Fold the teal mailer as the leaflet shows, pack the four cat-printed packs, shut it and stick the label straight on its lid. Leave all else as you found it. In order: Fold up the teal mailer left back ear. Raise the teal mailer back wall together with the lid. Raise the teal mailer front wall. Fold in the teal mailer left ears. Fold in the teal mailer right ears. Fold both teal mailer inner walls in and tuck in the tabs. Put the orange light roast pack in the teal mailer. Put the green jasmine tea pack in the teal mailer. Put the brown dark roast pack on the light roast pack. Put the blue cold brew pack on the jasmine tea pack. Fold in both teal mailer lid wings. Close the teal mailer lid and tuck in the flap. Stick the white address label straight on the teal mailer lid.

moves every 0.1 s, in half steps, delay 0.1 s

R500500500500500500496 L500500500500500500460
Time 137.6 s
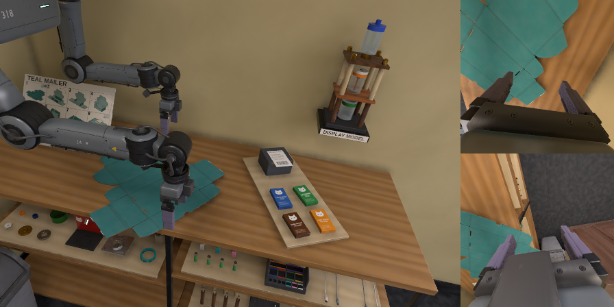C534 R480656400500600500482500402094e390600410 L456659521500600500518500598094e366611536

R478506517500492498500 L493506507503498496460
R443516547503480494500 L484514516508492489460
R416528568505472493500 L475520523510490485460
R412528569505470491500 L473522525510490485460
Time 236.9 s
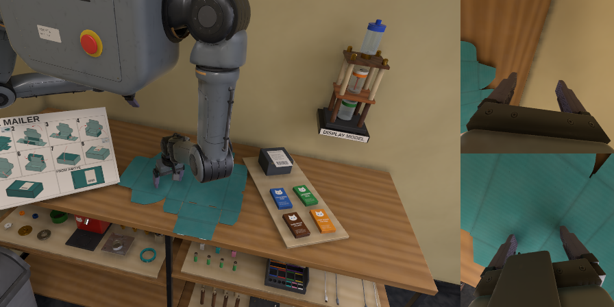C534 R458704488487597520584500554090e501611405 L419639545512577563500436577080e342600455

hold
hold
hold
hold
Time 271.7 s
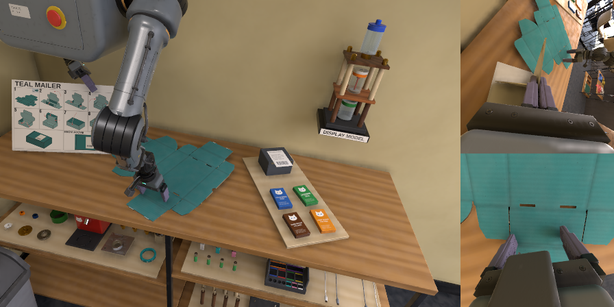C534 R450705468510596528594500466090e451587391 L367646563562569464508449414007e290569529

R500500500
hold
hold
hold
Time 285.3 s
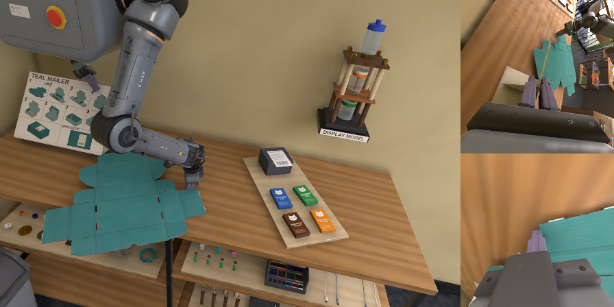C534 R481706482495598521522522405000e442599412 L370646563560566456496447415013e296566537

hold
hold
hold
hold
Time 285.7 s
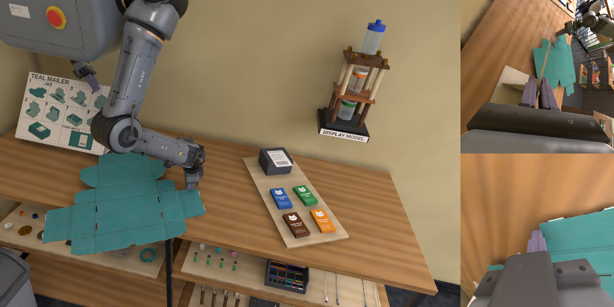C534 R481706482495598521522522405000e442599412 L370646563560566455496447415012e296566537

hold
hold
hold
hold
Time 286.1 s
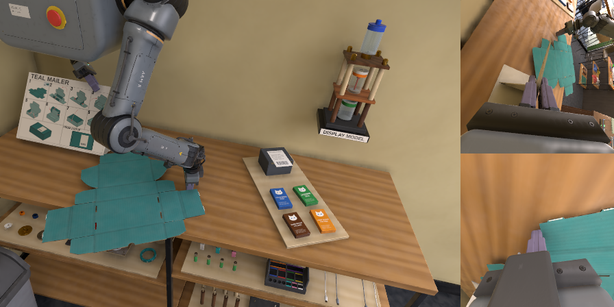C534 R481706482495598521522522405000e442599412 L370646563560566455496447415011e296566537

hold
hold
hold
hold
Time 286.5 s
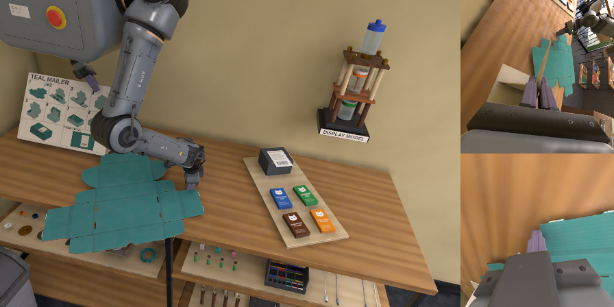C534 R481706482495598521522522405000e442599412 L370646563560566455496447415011e296566537

hold
hold
hold
hold
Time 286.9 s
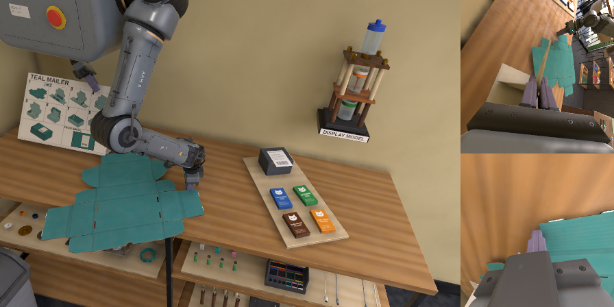C534 R482706482495598521522522405000e442599412 L370646563560567456496447415011e296566537

hold
hold
hold
hold
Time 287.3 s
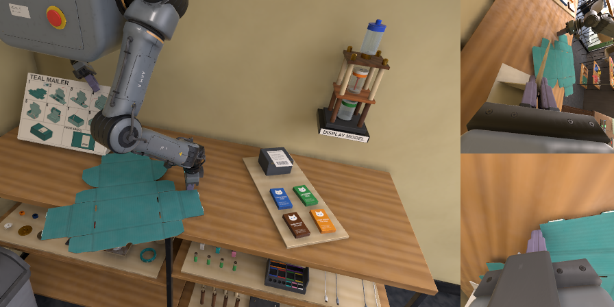C534 R482706482495598521522521405000e442599412 L370646563560567456496447415010e296566537

hold
hold
hold
hold
